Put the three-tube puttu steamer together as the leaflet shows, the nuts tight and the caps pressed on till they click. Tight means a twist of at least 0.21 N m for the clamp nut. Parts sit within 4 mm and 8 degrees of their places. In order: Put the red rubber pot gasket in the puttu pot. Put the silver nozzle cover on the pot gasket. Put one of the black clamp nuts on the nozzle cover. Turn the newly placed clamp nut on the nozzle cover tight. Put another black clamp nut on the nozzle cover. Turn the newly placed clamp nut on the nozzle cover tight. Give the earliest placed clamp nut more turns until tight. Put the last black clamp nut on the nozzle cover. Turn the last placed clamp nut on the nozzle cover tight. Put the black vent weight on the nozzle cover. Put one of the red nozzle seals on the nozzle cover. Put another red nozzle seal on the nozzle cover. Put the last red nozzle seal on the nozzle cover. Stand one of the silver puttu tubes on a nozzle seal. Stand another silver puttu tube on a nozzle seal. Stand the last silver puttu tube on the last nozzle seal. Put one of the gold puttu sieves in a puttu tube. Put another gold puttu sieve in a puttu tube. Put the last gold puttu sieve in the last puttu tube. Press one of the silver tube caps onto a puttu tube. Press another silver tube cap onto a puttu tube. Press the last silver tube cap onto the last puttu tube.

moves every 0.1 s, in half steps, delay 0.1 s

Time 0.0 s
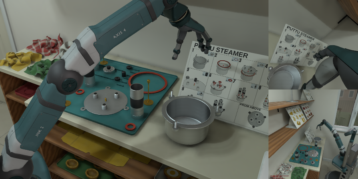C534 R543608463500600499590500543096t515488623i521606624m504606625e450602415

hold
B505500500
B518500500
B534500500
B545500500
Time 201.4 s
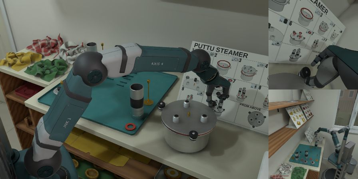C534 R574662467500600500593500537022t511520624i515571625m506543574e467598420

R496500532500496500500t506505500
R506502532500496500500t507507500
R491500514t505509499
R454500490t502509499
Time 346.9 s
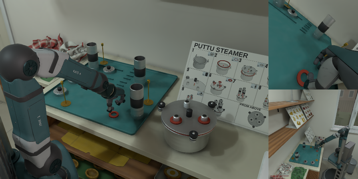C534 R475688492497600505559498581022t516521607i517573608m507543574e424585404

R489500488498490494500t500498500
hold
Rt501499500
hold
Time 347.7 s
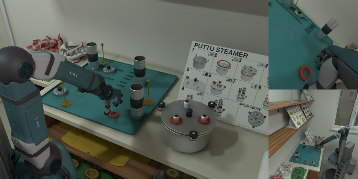C534 R473688490501600502553497585030t516515608i516578608m507543574e422585402

R499544498
R500538500500500500500
R500522500
hold
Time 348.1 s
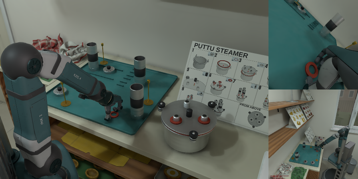C534 R473696490501600502553498585030t516515607i516578608m507543574e426585407

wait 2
Rt501504499i501495500
hold
Rt501505499i501495500
Rt500505500i500495500
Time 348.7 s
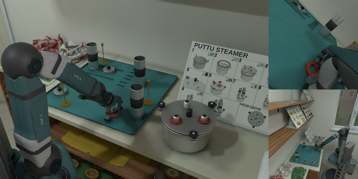C534 R473697490501600502553498585026t516518606i517575608m507543574e426585408

Ri500495500
Rt500499500i500499499m500500499
Rt500499500i500500499m500500498
Rt500501500i500499500m500500497
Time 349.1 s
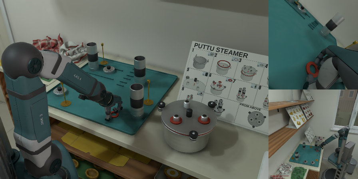C534 R473697490501600502553498585022t516520606i517572608m507543574e426585408

Rt500501500
hold
Rt500501500i500498500m500500499
hold
hold
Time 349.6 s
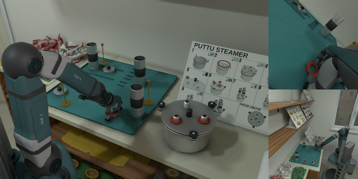C534 R473697490501600502553498585022t516521606i517572608m507543571e426585408

R500488500
R500476500
R500470500
R500472500
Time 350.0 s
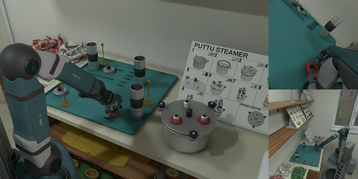C534 R473694490501600502553498585021t516521606i517571608m507543571e425585406

R500482500t500502499i500498499
hold
hold
hold
hold
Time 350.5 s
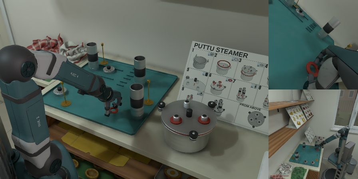C534 R473691490501600502553498585019t516522606i517571607m507543571e423585403

R505472503
R510444505
R514416504500502500500
R518402503500504500500
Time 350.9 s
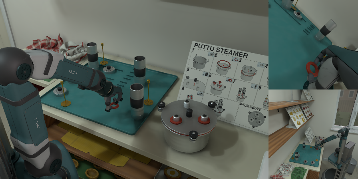C534 R474683490501600502553498585019t516522606i517570607m507543571e422585400

R527396500502506499500
R537398497502510499500
R553410485503514497500
R571428475503520497500
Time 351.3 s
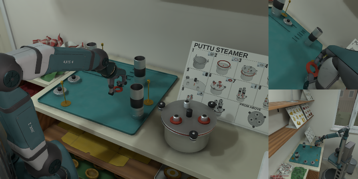C534 R480662490502600503558496581019t516522606i517570607m507543571e417586394

R587454466503524497500
R599478461502526499500
R606498457500526497500
R609510457500526497500
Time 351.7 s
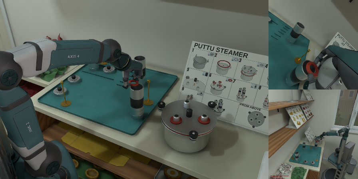C534 R495653485504600505569494572019t516522606i517570607m507543571e417585396

R609516457499524498500
R610522459499524498500
R610524459500522500500
R609524460500520500500
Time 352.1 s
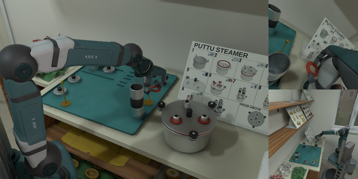C534 R520656476504600504582494557019t516522606i517570607m507543571e424585404

R607524462499518498500
R602522464499516498500
R584518471499512498500
R562512480500510497500
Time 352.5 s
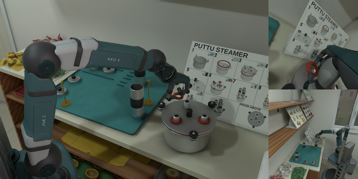C534 R540660470504600502589495546019t516522606i517570607m507543571e438586411

R535506488
hold
R502500496500500500500
hold
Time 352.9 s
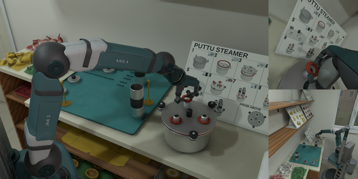C534 R547661468505600503590494544019t516522606i517570607m507543571e443588413

hold
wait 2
R500508500
R500514500
R500516500
